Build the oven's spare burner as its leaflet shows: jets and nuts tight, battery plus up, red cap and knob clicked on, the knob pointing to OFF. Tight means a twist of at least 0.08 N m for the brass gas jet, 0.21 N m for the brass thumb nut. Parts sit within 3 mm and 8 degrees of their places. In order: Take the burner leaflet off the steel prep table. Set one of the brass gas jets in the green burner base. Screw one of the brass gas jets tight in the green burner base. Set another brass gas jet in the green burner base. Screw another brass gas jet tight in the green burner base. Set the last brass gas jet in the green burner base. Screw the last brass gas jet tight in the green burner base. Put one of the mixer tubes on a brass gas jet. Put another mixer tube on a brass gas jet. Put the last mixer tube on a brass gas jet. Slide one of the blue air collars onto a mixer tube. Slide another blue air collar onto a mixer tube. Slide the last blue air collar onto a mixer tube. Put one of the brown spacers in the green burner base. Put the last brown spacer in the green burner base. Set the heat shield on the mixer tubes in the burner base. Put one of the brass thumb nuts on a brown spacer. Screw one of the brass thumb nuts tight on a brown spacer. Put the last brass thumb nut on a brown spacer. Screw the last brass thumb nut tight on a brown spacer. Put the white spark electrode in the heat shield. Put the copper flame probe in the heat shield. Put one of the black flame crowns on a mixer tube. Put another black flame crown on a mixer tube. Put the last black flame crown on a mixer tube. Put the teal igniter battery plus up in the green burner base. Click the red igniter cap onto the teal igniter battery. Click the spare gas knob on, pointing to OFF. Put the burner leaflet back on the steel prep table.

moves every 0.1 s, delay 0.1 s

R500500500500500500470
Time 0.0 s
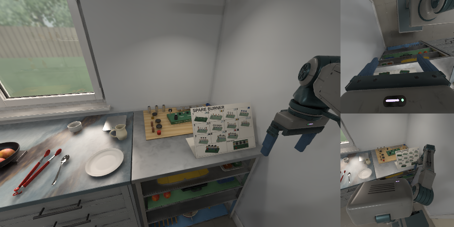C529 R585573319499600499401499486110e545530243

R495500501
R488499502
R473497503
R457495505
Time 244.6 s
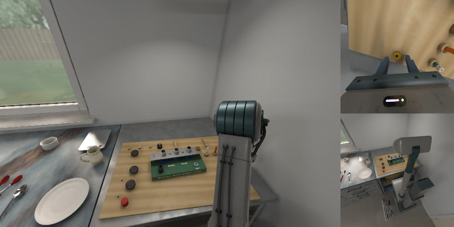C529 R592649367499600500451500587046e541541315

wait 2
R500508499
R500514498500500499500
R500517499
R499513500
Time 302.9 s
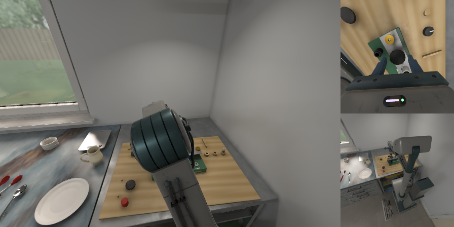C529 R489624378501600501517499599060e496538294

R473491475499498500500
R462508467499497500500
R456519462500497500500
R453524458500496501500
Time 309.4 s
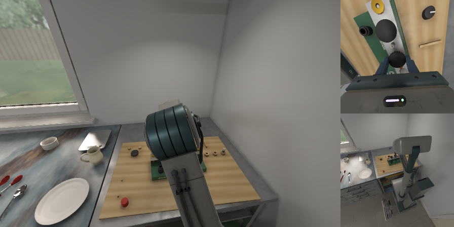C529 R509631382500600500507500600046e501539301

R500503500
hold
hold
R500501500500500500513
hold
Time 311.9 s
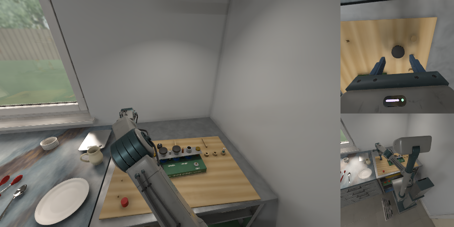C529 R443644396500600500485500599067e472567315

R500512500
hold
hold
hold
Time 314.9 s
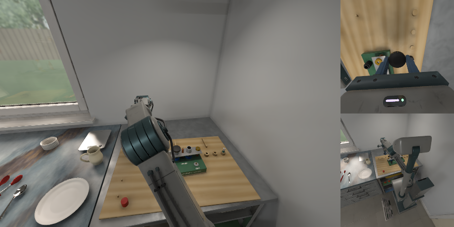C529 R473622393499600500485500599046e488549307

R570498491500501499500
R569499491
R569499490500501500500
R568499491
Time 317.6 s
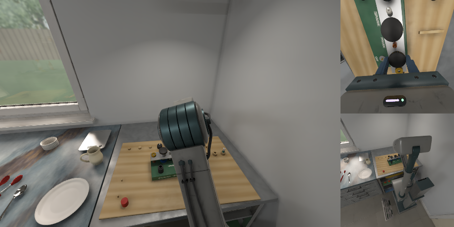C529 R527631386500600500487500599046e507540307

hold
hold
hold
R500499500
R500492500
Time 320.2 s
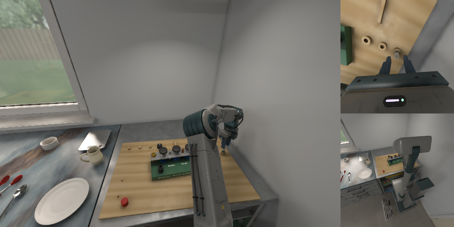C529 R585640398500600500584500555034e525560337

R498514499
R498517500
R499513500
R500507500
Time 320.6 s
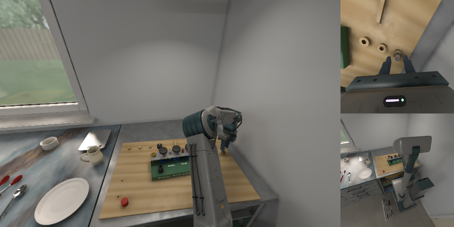C529 R585646398500600500584500555034e525562339

R500503499500500500466
hold
R500500500
hold
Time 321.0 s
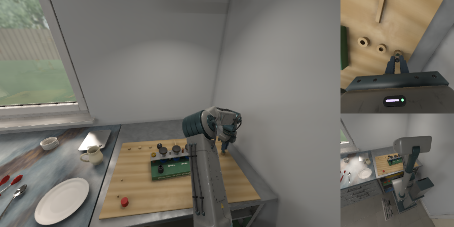C529 R585646398500600500584500555013e525562339

R500499500
R500492500
R500483500
R501468500
R500456500
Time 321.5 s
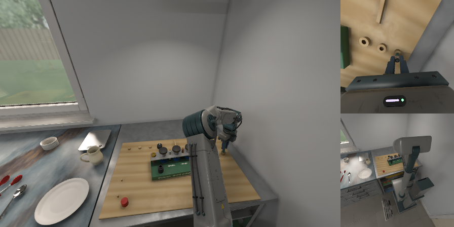C529 R585642398500600500584500555013e525560337

R496448499
R490448496e494485485
R477455491500501500500
R462463486
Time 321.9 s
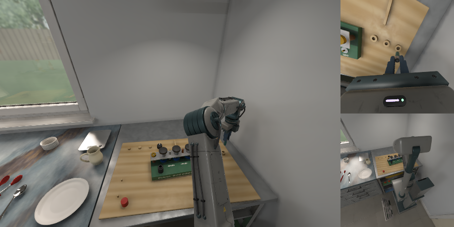C529 R582622397500600500584500555013e522553330

R448477480
R440488477499501500500
R436497475
R436498475500501500500
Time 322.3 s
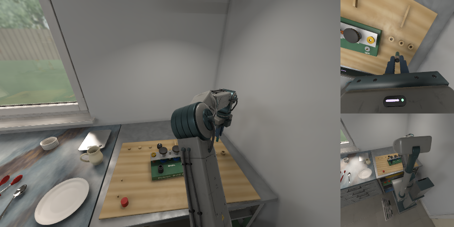C529 R561614389500600500585500553013e510543315

R436499475500501500500e474483457
R436498475e478486458
R435499476499501501500e482489459
R435499475
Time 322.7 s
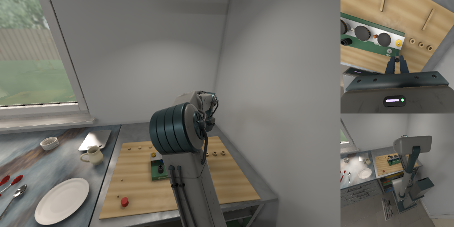C529 R535613379500600500585499552013e501537297

R436499475500501501500
R436499475500501500500
R436499475
R438502477499501500500
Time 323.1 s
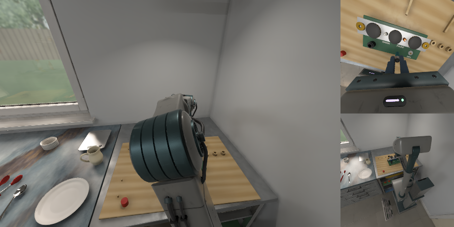C529 R509613369500600500586500551013e497535282

R447511480
R458521484500501501500
R474528490
R486530494
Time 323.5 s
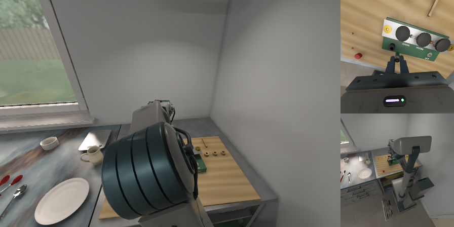C529 R489618361500600500587500550013e491536277

R495525498
R498516499500500500500
R501507500
hold
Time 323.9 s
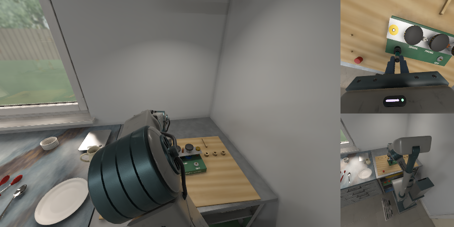C529 R487627360500600500587500550013e488538278

hold
hold
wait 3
R500503500
R500506499
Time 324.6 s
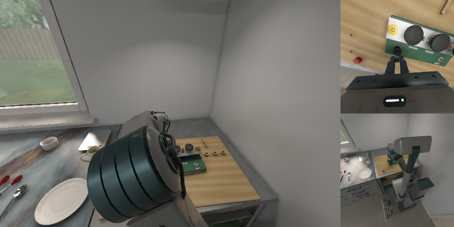C529 R487628360500600500587500550013e488538278

R500510499
R500512500
R500517500
R500521500
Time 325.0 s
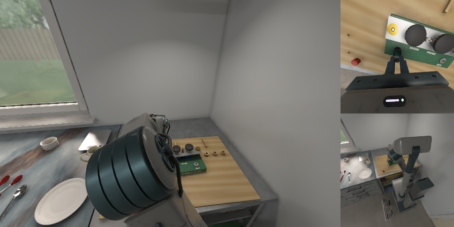C529 R487633360500600500587500550013e486539280

R500519500
R500512500
R500505500
hold
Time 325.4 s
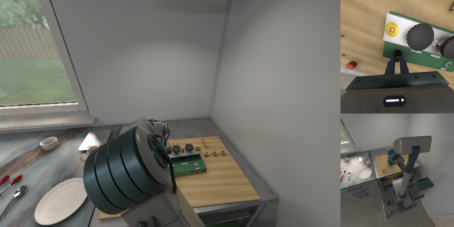C529 R487638360500600500587500550013e484541281

hold
hold
R500500500500500500513
hold
hold
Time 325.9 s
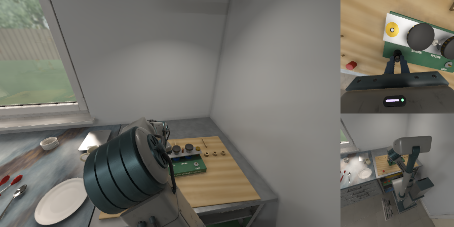C529 R487638360500600500587500550026e484541282

hold
R500496500
R500490500
R498482498500498500500
R495475494500494500500
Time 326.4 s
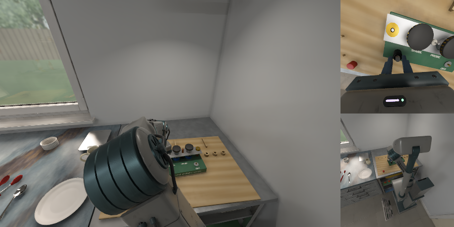C529 R487636360500600500587500550026e486539280

R486479486500487500524
R476492477500479500500
R466506469500471500500e509493481
R460514463500465500500
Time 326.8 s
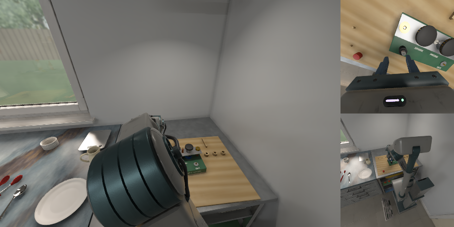C529 R480630354500600500574500568050e491536273

R458518459500461500500
R456519458499459500500
R458519460499462500500
R461517464500468500500
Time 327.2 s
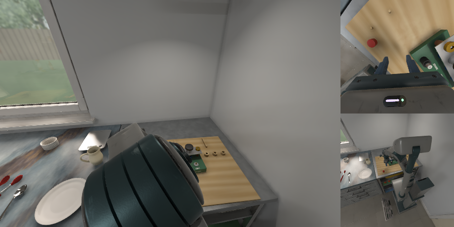C529 R463637338500600500528500596050e493535268

R468515469500476500500
R475513475500483500500
R483512484500489501500
R492510492
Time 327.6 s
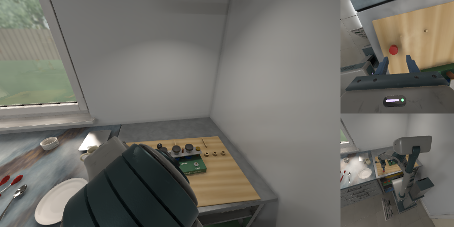C529 R450644326500600500496500600050e490536265

R498507498
R500504500500500500500
hold
hold
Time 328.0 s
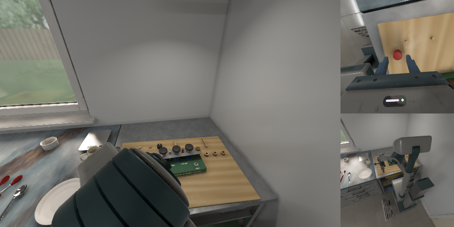C529 R449646325500600500494500600050e489536265

hold
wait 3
R500505500
R500510500
R501516501
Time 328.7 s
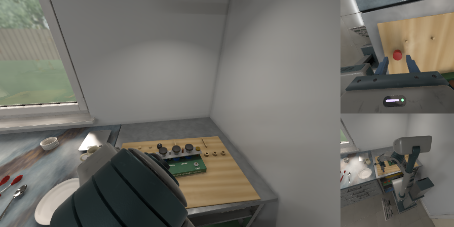C529 R449648325500600500494500600050e488537265

R501518501
R501516500499499500500
R500510500
R500505500500500500500
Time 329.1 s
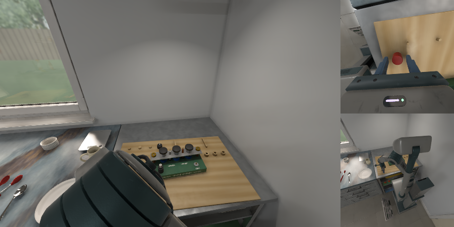C529 R449654325500600499493501600050e484539267

R500502500500500500460
R500500500500500500460
R500500500500500500460
R500500500
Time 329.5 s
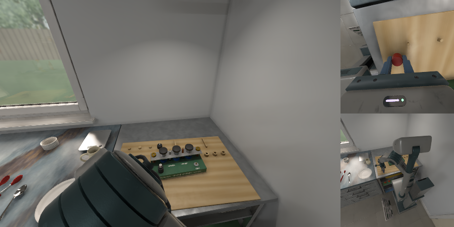C529 R449655325500600500493500600029e484539267

R500499500
R500493500
R502485502500501500500
R508477507500506499500
R516472516500513498500
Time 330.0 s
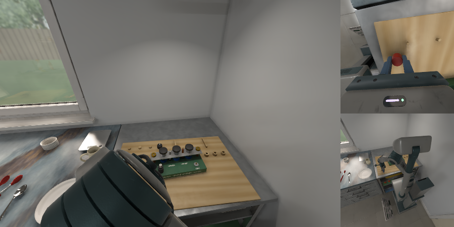C529 R450651326500600500494500600029e487538266

R528472527500523496500e505498501
R538474536499531494500e495503505
R543477541498536492500
R544477542497539492500
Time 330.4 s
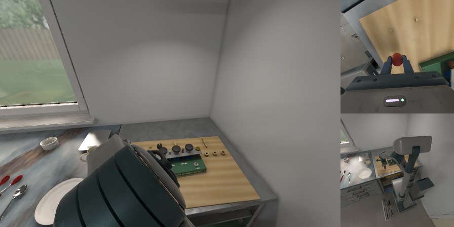C529 R460641335504600498522501597029e488537267

R543478541496539493500
R541478538496537494500
R535482533496530496500
R529486528497523497500
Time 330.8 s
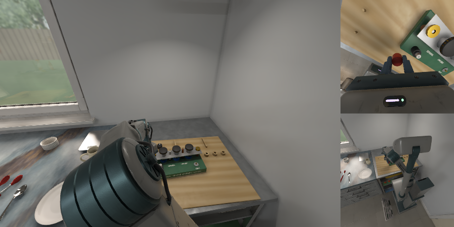C529 R479631353511599487573500568029e480543279

R522496521498517498500
R515506514498512498500
R508511507499506499500
R503510503
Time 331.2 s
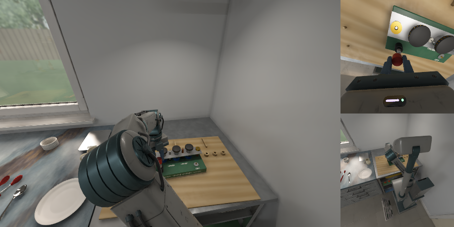C529 R486629360510598482586500551029e478546286

R501506500
hold
hold
hold
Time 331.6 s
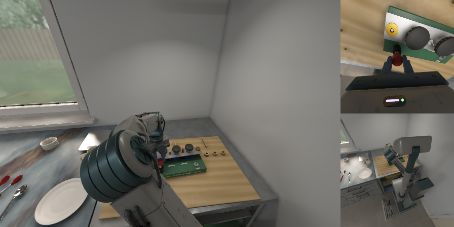C529 R487632361510598482586500550029e477547288

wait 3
R500501500
R499503501500501500500
R499505501
R500506501
R501506500
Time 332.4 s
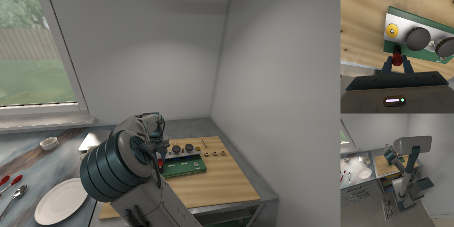C529 R487634361510598482587500549029e476548289

R500506499
R500506500
R499506500
R500504501
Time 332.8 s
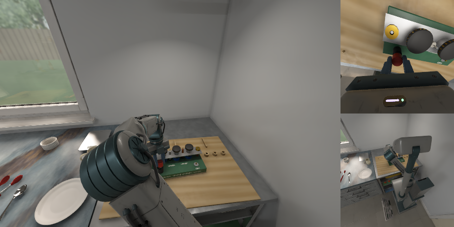C529 R487636361510598482587500549029e476549289

R500502500
R501501499501500500500
R501501498502500501500
R501501498504500502500
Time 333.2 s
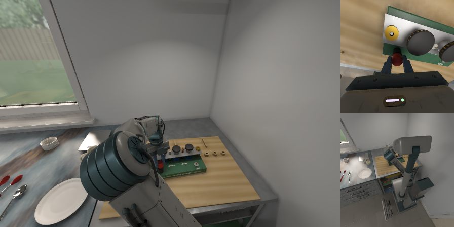C529 R487637361510598482587500549029e476549289

R501502499507500504500
R501502499510500506500
R500502499512500507500
R500503500510500505500
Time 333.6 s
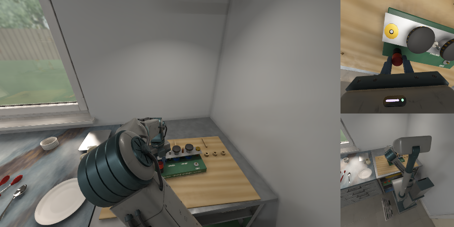C529 R487638360504600493587500549029e481543283

R500504500505500503500
R500505500
R500505500
R500506500
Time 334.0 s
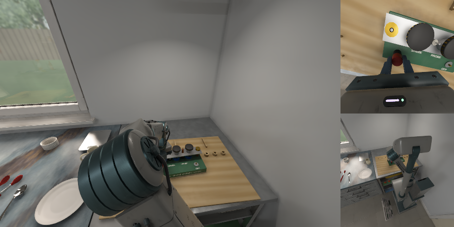C529 R487639361500600500587500549029e482542282

R500506500
R500507500
hold
R500500501500500500500
R500500500
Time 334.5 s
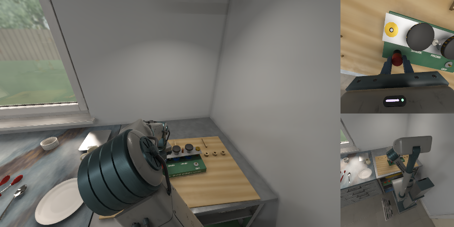C529 R487639361500600500587500549029e482542282

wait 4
R500499500
R500498500
hold
hold
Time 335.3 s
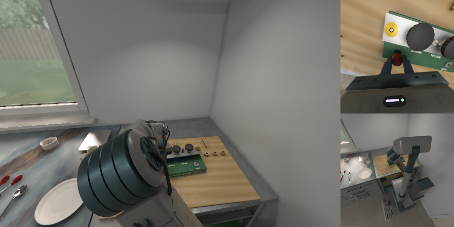C529 R487639360500600500587500550029e482542281

R500499500
R500500500500500500513
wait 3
R500499500
R500493500
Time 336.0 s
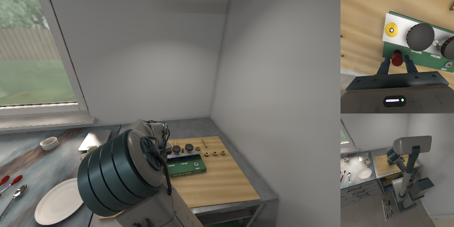C529 R487639360500600500587500550042e482542281

R500483501500499500500
R500469505500495500500
R499459511500487500500
R497463522499469500500
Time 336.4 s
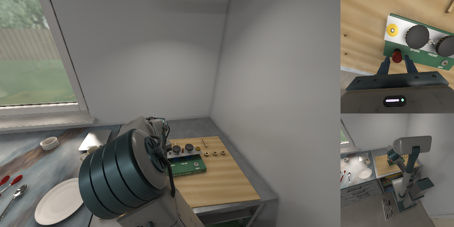C529 R487630362500600500584500554042e486539280

R497473533499452500514
R496488542500442500500
R495498546500440500500
R495505547500440500500e497517544
